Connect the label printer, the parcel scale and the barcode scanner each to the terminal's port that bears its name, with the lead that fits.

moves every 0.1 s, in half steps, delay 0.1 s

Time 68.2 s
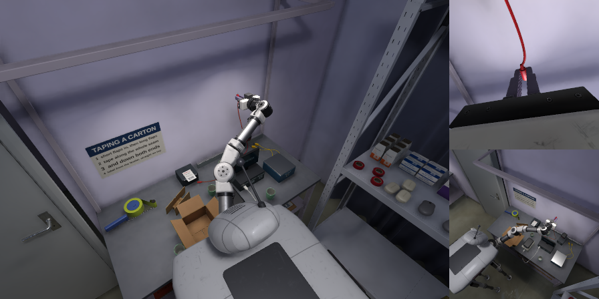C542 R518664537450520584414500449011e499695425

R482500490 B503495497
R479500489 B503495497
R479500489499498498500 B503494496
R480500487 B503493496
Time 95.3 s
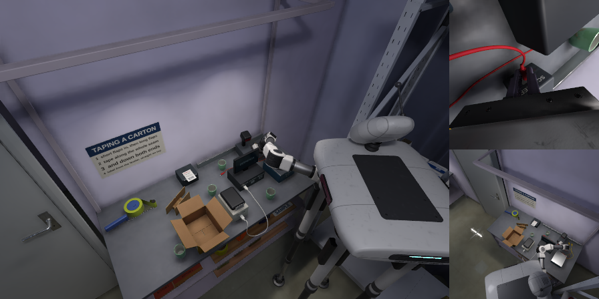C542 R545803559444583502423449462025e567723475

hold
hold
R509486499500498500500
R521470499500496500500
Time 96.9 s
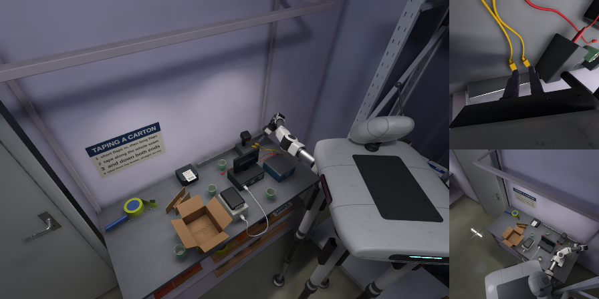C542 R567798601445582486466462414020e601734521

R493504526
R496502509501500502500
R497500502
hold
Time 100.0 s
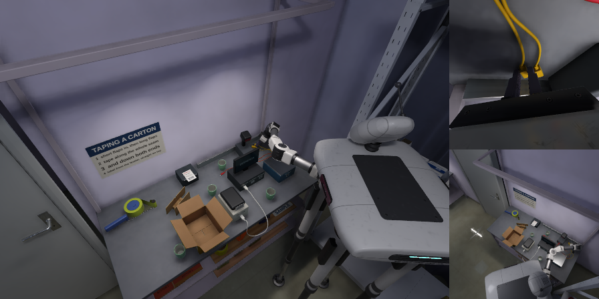C542 R563809601456588517458497409016e582737503

R499504498504500500500
R500508496508500497500
R498512494
R498514497
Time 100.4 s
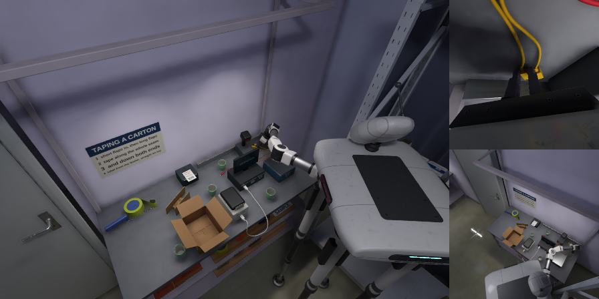C542 R563810600457588520458500409016e580738501

hold
R500508500
hold
hold
R498500501499500498496
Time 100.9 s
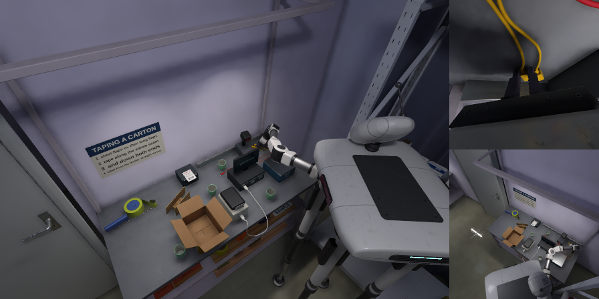C542 R563810600457588521458501409016e580738501

R498494501
R499492503
R506494506
R514498510
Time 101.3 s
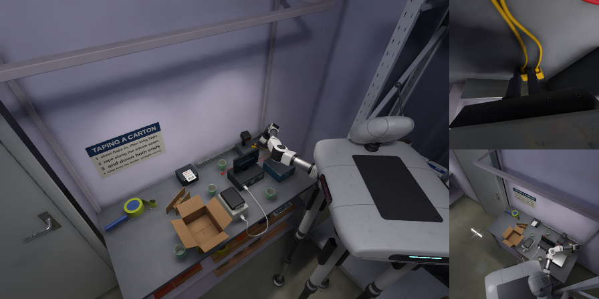C542 R563809601457588520458501409014e580738501

R517500513
R520500513
R517500513501500502507
R513500509
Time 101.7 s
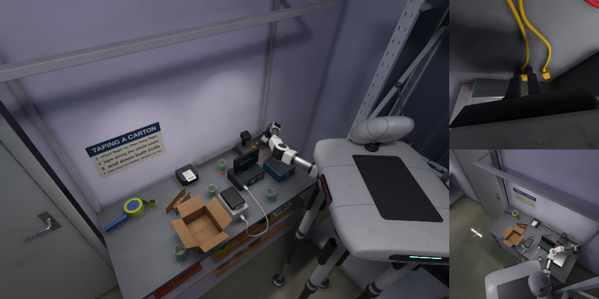C542 R567809603457588521458501409014e582738504

hold
hold
hold
hold
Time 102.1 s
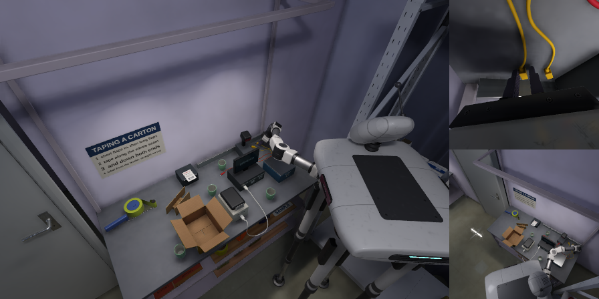C542 R568809604457588521458501409021e583738505

R500496500
R499480498501500497500
R499462498506500494500
R497462495522498479500
R495468492537498465500
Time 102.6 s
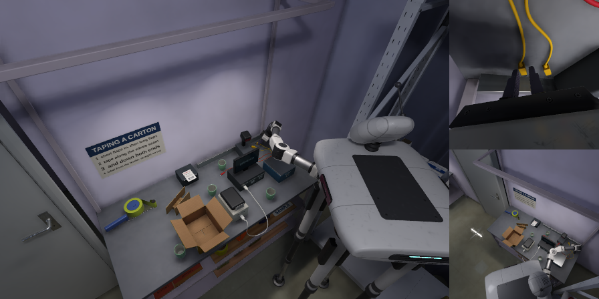C542 R568804604460588524458506409021e579736500

R491478489540498465500
R494484494531500474500
R499494498516500485500
R500498500e494516487
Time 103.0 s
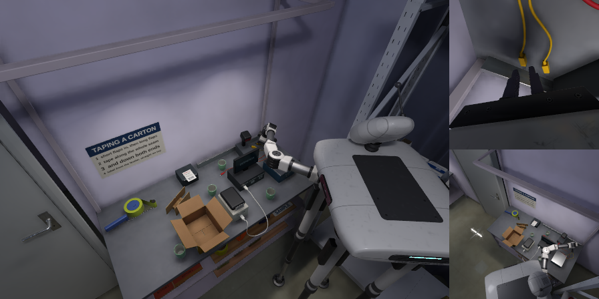C542 R566799602479586546464537414021e570739486

Re496508498
hold
hold
hold
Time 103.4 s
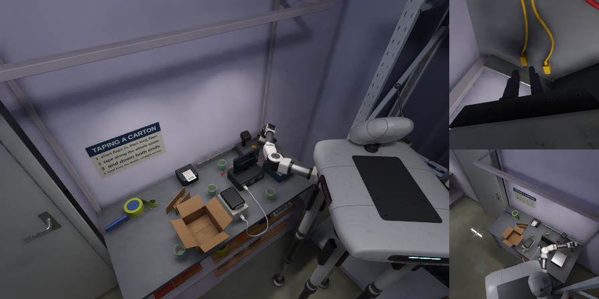C542 R566799602480586547464538415021e570740486

hold
R496520505500508500500
R492536510499512498500
R493538507499508498500
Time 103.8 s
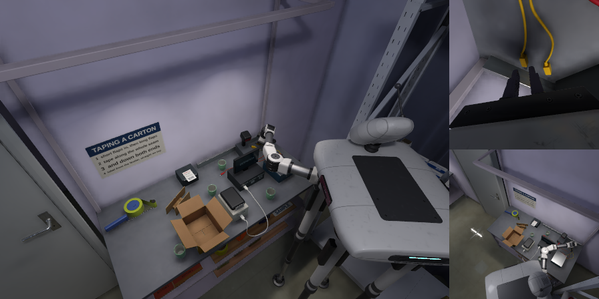C542 R565803603482586547461538416021e571743486

R497528502
R502522499
R500516500
R502512503
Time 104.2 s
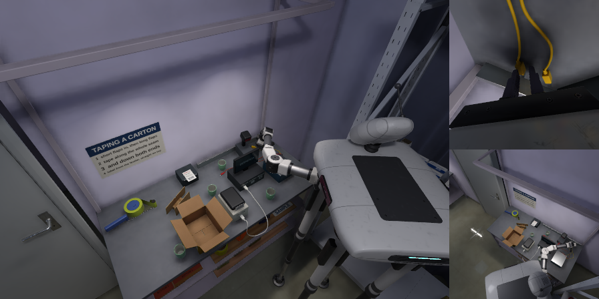C542 R565807603483586548460538417021e571745486

R503510508
R505510511
R506512513
R506514510496500500500
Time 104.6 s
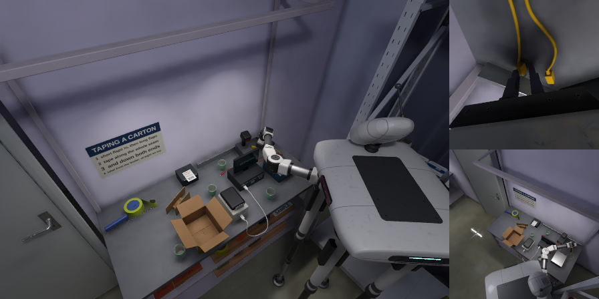C542 R566807605483586548460539417021e572745488

R504516507492500503500
R502514503482500509500
R500504504474500514496
R502504506467500516500
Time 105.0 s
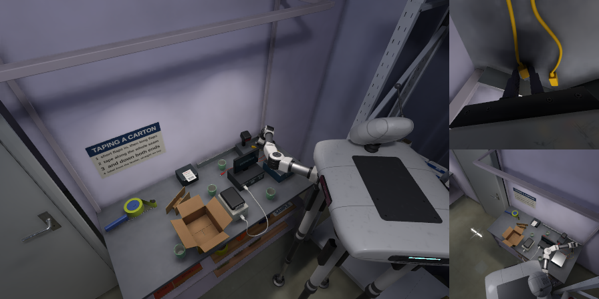C542 R567809606478590538458526413021e576743495

R502502506467500516500
R502500503474500514500
R502498503482500509500
hold
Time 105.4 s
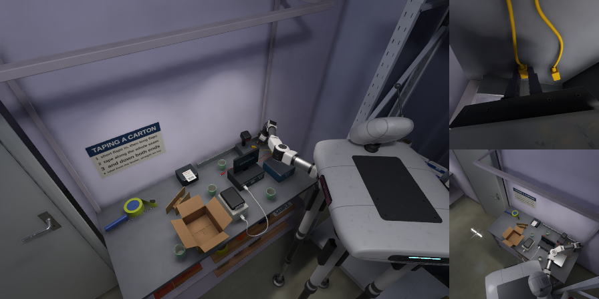C542 R567810607470593519456504410017e585741507

hold
hold
hold
R501502502497500502500
R502506503493500504500
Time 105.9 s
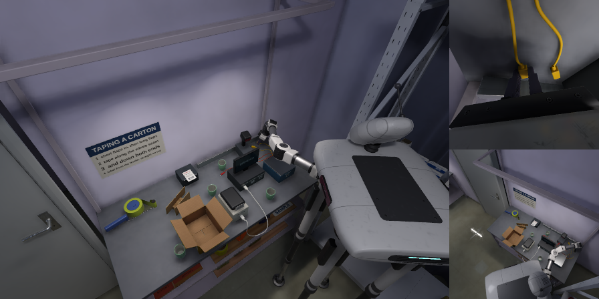C542 R567810607469593519456503410017e586741508

R503512505
R501516502
R500514500
hold
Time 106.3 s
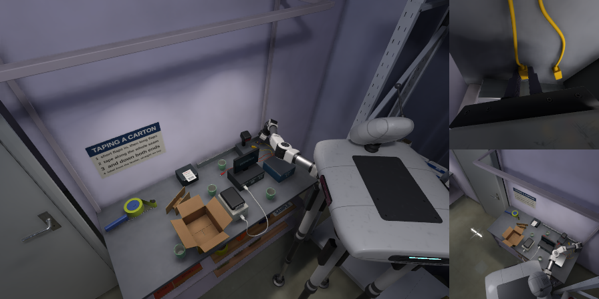C542 R567811608468593517456501410017e588741510

hold
R500498500497500499492
R500478500497500499492
R501444502501500502492
R502416499502500503500
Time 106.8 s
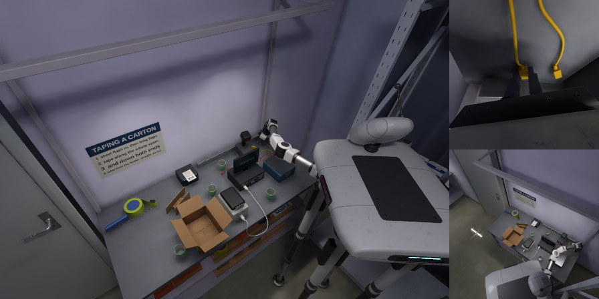C542 R567808608468593515456500410016e587738510

R503396498504502507500
R503386498506504510500
R503378498506504513500
R505376497506504513500
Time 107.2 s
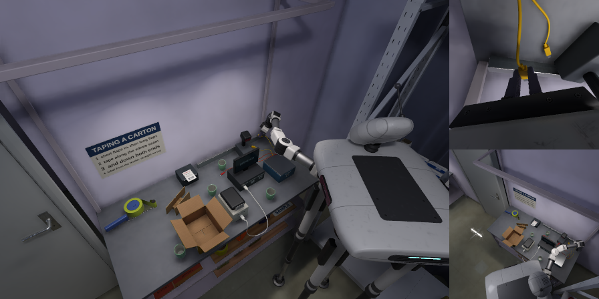C542 R568785608462590520454500411016e585725506

R506376498507504515500
R504378500509506514500
R506376498509506514500e505446482
R505378497509504514500
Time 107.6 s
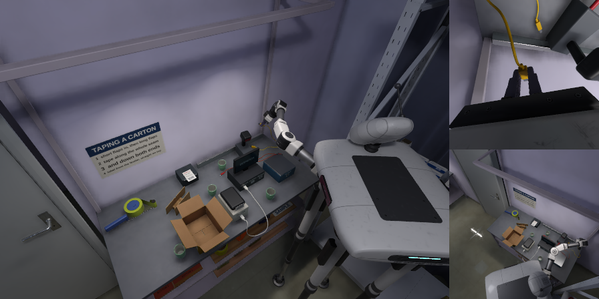C542 R569758607454585527451500413016e586711502

R505378497507504515500e510460489
R506378498507506515500e507476493
R506380498509506514500e508482497
R505382497509504514500e510484501
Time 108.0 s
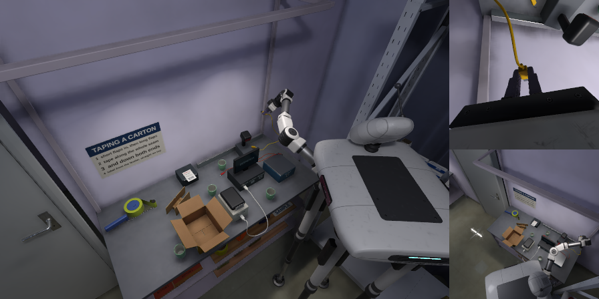C542 R571731606447578533447500415016e588704500

R505394497507504512500e514480503
R504412500506504510500e514482503
R503438501505502508500e509494506
R502460499503500505500e507498507
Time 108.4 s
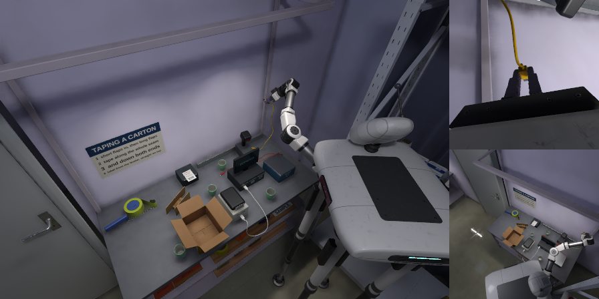C542 R572709606442571539444500417016e591701501

R500482500502500503500e503496501
R500494500
hold
hold
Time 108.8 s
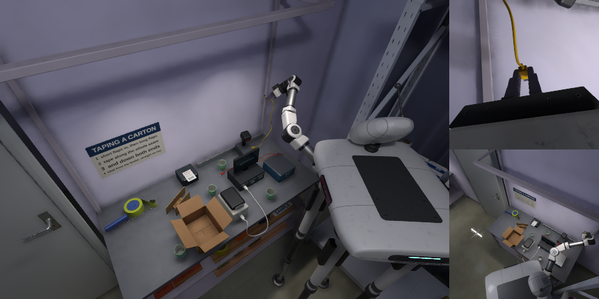C542 R572706606440569540444500417016e591701501

hold
hold
hold
hold
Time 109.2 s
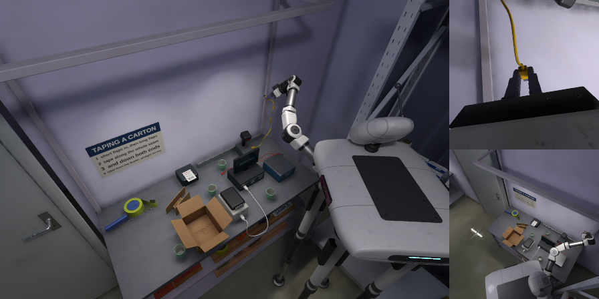C542 R572706606440569540444500417016e591701501

hold
R512500493499502498500
R525498484498506497500
R543496475498510497500
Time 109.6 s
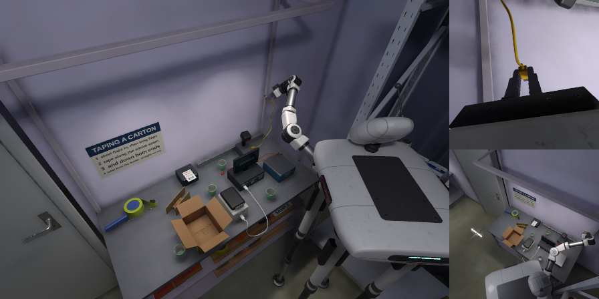C542 R574706605441570541443500418016e590700500

R557496466497512495500
R570496458494514494500
R577496454493516493500
R583496452493518493500e488500481
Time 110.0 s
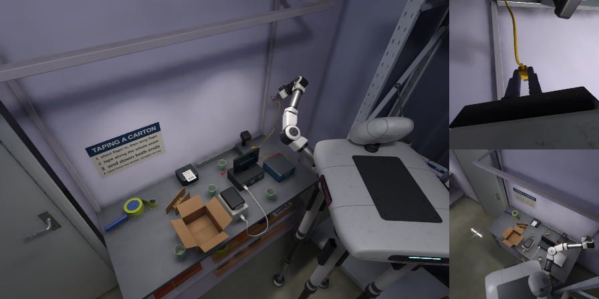C542 R587705597447573544436500424016e587699494

R582498450493518493500e488504484
R579510450492518491500
R576522447489520490500
R570540446488522489500
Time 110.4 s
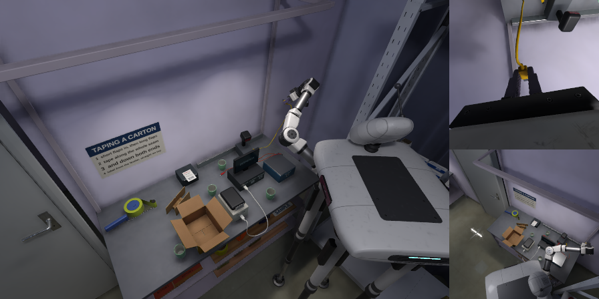C542 R604706586458578547426500433016e584700491

R561554447486522490500
R550568452485522488500
R540574456484520489500
R529572463485518491500e477526479
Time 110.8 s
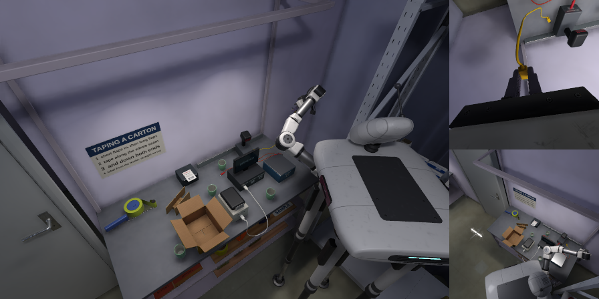C542 R616718575471585545416500446016e578707488

R520564468487516491500e481514474
R514548477491512494500
R509530485492508495500
R506516491
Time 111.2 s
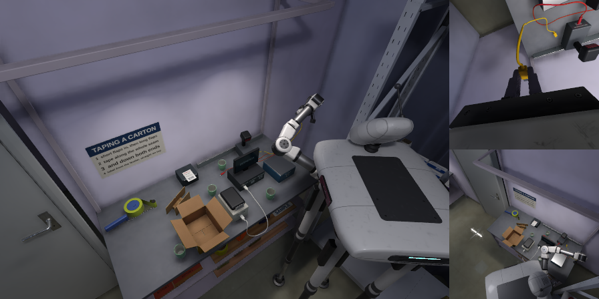C542 R621730569480589541411500455016e575710484

hold
hold
hold
B497502502
